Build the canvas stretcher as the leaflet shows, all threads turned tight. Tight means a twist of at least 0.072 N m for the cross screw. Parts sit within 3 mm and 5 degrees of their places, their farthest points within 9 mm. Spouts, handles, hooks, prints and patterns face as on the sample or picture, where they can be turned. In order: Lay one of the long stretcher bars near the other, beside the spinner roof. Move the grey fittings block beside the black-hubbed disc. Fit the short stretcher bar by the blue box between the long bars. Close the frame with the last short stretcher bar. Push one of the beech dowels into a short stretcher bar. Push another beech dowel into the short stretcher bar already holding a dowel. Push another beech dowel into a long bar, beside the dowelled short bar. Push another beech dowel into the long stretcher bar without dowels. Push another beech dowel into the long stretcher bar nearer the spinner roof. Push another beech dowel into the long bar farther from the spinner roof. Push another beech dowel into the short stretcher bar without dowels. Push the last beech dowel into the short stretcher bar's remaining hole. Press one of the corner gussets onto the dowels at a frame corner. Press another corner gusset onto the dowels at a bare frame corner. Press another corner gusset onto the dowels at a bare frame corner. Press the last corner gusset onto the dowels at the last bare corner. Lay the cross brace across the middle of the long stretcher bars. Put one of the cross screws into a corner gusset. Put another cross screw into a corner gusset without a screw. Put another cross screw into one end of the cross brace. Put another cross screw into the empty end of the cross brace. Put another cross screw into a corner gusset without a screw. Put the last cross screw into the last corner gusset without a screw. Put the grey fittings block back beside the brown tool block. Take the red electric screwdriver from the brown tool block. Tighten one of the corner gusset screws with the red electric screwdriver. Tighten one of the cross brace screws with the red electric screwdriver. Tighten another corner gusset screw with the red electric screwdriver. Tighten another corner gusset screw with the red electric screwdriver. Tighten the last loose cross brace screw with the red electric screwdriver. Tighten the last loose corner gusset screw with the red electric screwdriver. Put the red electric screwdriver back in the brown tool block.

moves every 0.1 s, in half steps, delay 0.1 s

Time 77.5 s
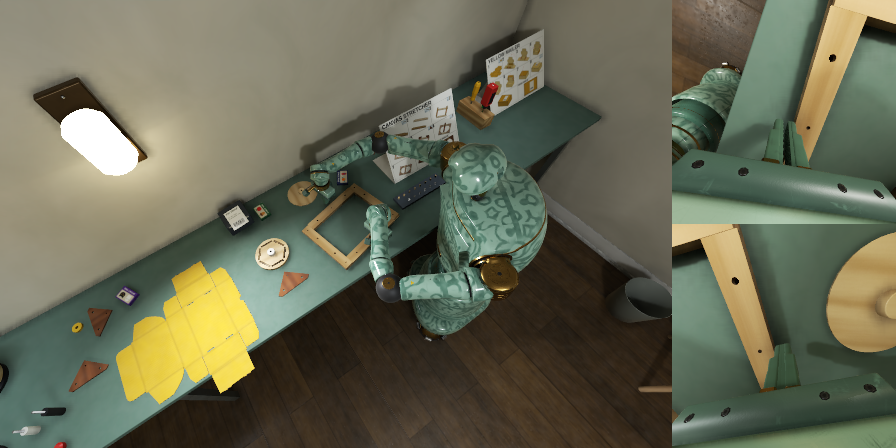C559 R460801456501600501428500569000e524739488 L515800400500600500428500569005e521741329

hold
hold
hold
R500516498 L500514500
R502530498 L500528500
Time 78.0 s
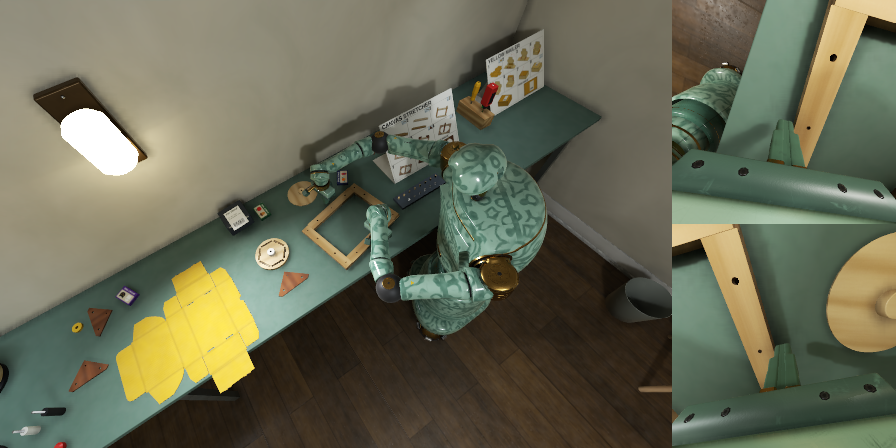C559 R460801456501600501428500569000e524739488 L515800400500600500428500569000e521742329

R503530495 L498530502
R505518495 L497520505
R509510492 L495510507
R511504492 L491504508
